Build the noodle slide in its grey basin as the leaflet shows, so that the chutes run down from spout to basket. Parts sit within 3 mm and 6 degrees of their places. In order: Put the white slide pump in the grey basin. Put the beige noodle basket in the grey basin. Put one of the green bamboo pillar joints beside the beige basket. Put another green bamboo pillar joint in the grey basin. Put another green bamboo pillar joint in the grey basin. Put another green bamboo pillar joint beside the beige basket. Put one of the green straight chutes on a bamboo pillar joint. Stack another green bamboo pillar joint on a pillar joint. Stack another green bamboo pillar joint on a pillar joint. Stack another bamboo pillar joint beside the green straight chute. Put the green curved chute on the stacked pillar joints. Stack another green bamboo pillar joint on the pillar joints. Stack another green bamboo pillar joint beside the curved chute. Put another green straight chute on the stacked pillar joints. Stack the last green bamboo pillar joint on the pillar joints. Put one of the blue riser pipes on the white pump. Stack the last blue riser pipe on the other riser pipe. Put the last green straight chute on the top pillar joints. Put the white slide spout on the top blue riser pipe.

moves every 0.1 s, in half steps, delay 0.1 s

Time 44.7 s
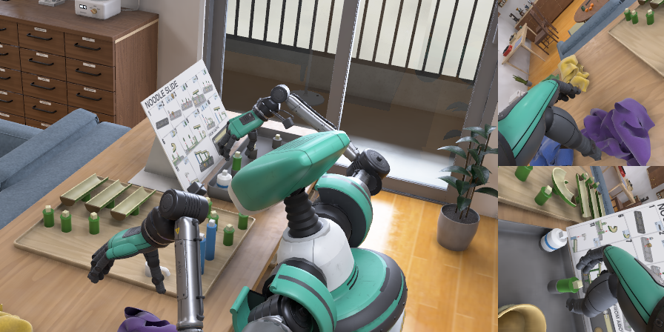C528 R513719677489597521411500454054t515511624i524580626m506581626r490540563l478540557e606712652 L467692488500600499594500467096t515512623i521394624m504394625r487393622l472396602e507697416

R459452439r500500502
R443486419500498500500
R437506411r500500502l501500501
R437508411500498500500
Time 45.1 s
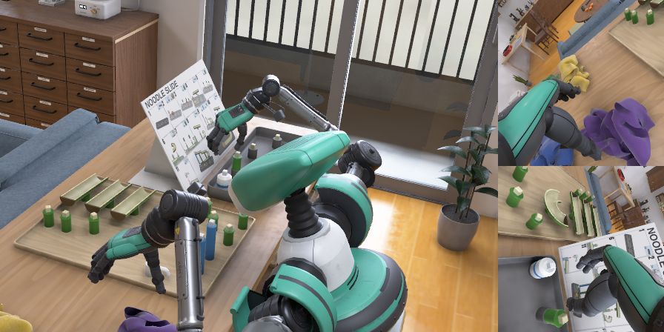C528 R502711661488597521412500453054t515512624i524581626m506581626r490540565l478540558e598707656 L467692488500600499594500467096t515512623i521394624m504394625r487393622l472396602e507697416

R438508412
R438508409501496503500l500499501
R438510409e455472511
R437510411e447466508
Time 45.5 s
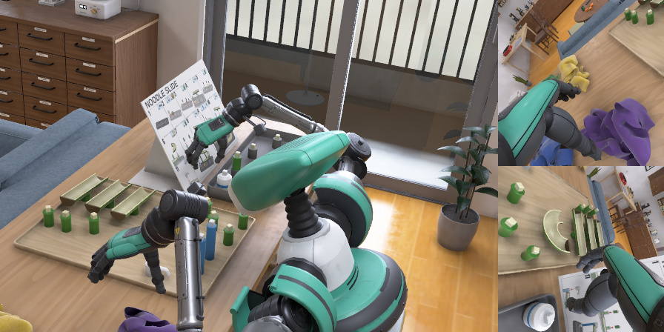C528 R489713641488597521413500451054t515512624i524581626m506581626r490540566l478539559e590702658 L467692488500600499594500467096t515512623i521394624m504394625r487393622l472396602e507697416

R436508412499498502500e440462508
R435510414500496500500e432462505 Le497504501
R425512422e421460500
R415510432501498503500e411464494
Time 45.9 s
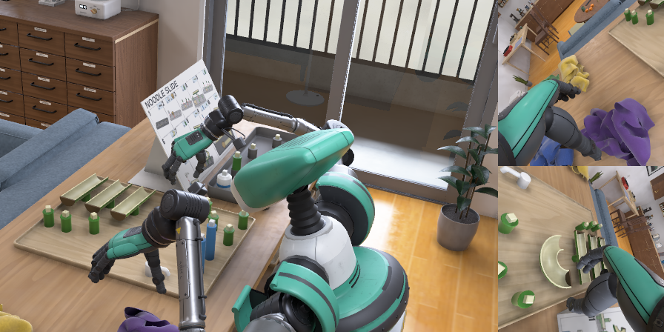C528 R476716623488597521414501450054t515512624i524581626m506581626r490540566l478539560e574693659 L468692488500600499594499467096t515512623i521394624m504394625r487393622l472396602e507697416

R408508444501498503500e410464488
R404508453e407468482
R399508460501498503500e407472475
R396510465501496503500
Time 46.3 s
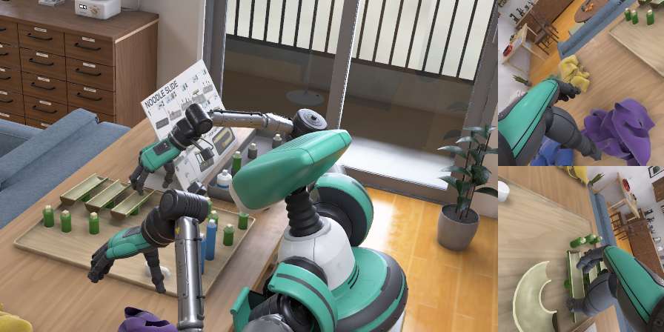C528 R458717612488597521414500449054t515512624i524581626m506581626r490540566l478539560e559687656 L468692488500600499594500467096t515512623i521394624m504394625r487393622l472396602e507697416

R396510470
R396508470
R397510468501498503500
R397510468e414496441
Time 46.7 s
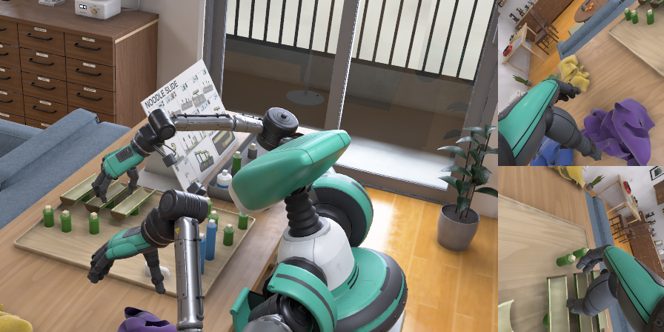C528 R434720603487597521415501447054t515512624i524581626m506581626r490540566l478539560e534685644 L467692488500600499594500467096t515512623i521394624m504394625r487393622l472396602e507697416

R396510470501498503500
R400508470
R416508476502498501500
R434504483
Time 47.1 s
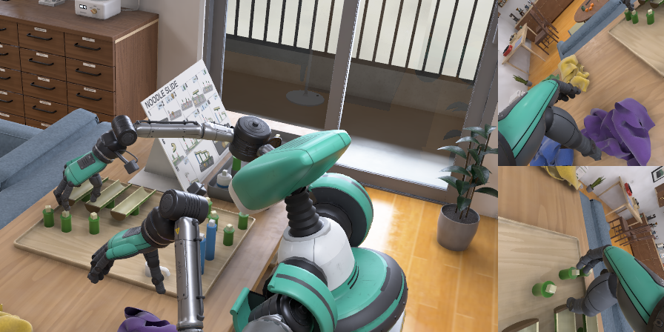C528 R413722595487597521416501446054t515512624i524581626m506581626r490540566l478539560e517686628 L467692488500600499594500467096t515512623i521394624m504394625r487393622l472396602e507697416

R464502493
R488500500
hold
hold
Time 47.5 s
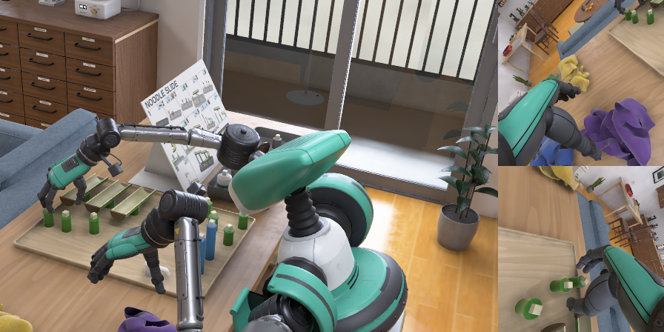C528 R409722594486597522416500445054t515512624i524581626m506581626r490540566l478539560e513687623 L467692488500600499594500467096t515512623i521394624m504394625r487393622l472396602e507697416

hold
hold
R501512503t500505500i500495500m500494500
R501528503498502499500
R501542503t500505500i500495500m500494500
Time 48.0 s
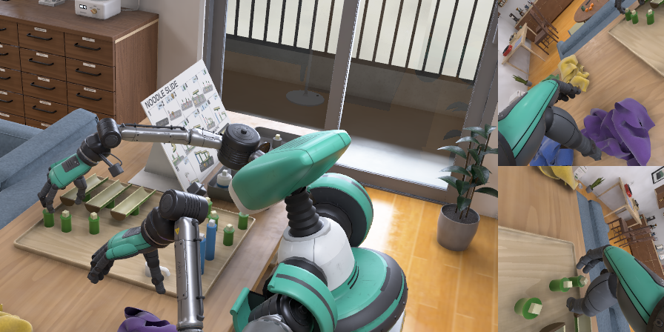C528 R409724595486597522416500446049t515514624i524579626m506578626r490540566l478539560e514689624 L467692488500600499594500467096t515512623i521394624m504394625r487393622l472396602e507697416

R502548501500502500500t500504500i500494500m500494500e503510509
R502544501500502500500t500504500i500494500m500494500
R500532500t500504500i500494500m500494500
R500518500t500504500i500494500m500494500
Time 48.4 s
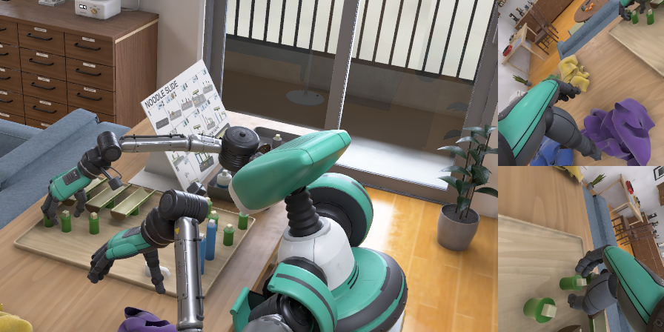C528 R409733595487597521415500447038t515519625i524572626m506572626r490540566l478539560e514690626 L467692488500600499594500467096t515512623i521394624m504394625r487393622l472396602e507697416

Rt500505500i500494500m500494500
Rt500505500i500494500m500494500
Rt500505500i500493500m500494500
Rt500505500i500493500m500494500
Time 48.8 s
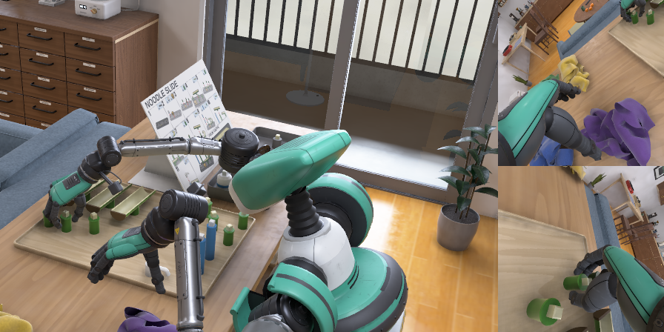C528 R409735595487597521415500447026t515524625i524565626m506564626r490540566l478539560e514691626 L467692488500600499594500467096t515512623i521394624m504394625r487393622l472396602e507697416

R500494500t500500499i500498499m500493499
R500470500t500505499i499496499m500497499
R502438501t501513497i499494498m500496497r500501498l501501498
R509410504t501519496i499492498m500495497r500500497
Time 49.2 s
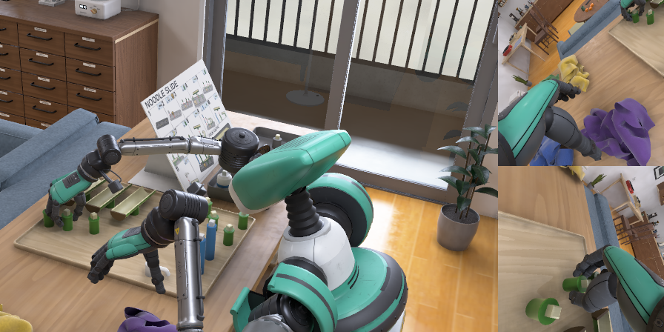C528 R409733595487597521415500447022t515523625i524561626m506559626r490540566l478539560e514691626 L467692488500600499594500467096t515512623i521394624m504394625r487393622l472396602e507697416

R521398509t501515497i499494498l501501497
R547418526500498500500i498493498r500500497e537464531
R575448542r500500497l500500498e564470563
R594476554500498500500t502514496r500500497l500500498e580488579
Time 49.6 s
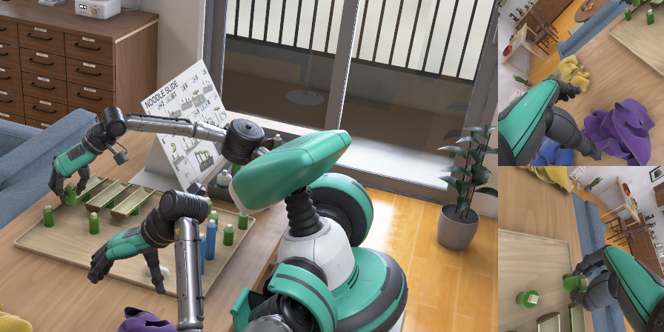C528 R413714597487597521416500446020t515526625i524561626m507560626r490540563l479540557e517684627 L467692488500600500594500467096t515512623i521394624m504394625r487393622l472396602e507697416

R601490554t502516496i499491497m499493497r500500497l500500498e589502580
R602498555498496499500t502518495l500501498e591510572
R602498555t502518495i498490497m499492497r500501497l500501498e595512563
R602502555501496498500l500501498e596518554
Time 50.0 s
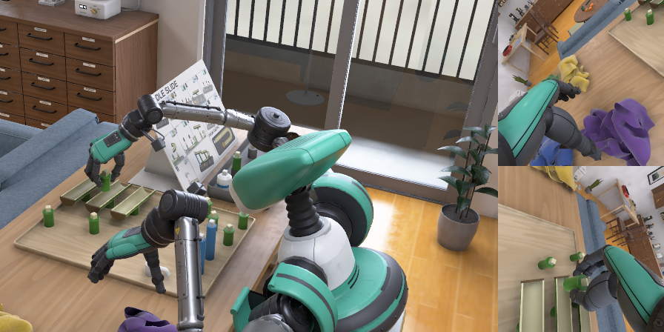C528 R436711611485597521417499445019t515527624i525561626m506560625r490540559l478541554e541684648 L467692488500600499594500467096t515512623i521394624m504394625r487393622l472396602e507697416

R602500555r500501498l500501498e597520545
R602500555499498497500
R602498555499496497500
R602500555i498489496r500501499l500500499
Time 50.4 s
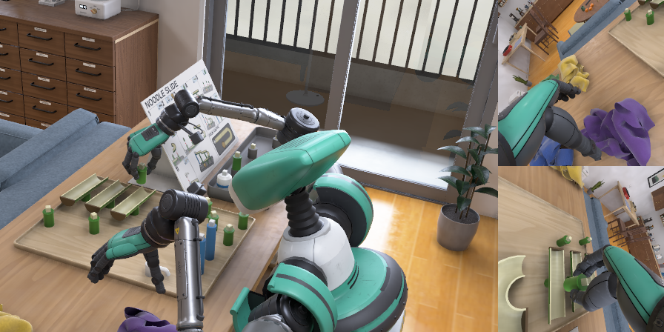C528 R457710623485597521418499443019t515527624i524562626m505560626r490541557l478542552e561689657 L467692488500600499594500467096t515512623i521394624m504394625r487393622l472396602e507697416

R601500557
R599500560499498497500
R595500567501496498500r499501499
R586502576
